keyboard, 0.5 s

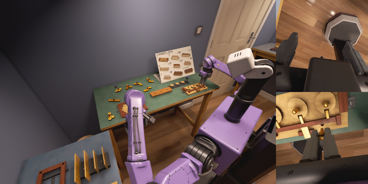R 536 669 919, 0 100 1, 93 0 35, 13. L -39 557 388, 0 100 0, 75 0 66, 94. Base. Camera 748, -4 63 78, 100 7 0

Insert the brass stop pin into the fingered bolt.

R> f11 x12
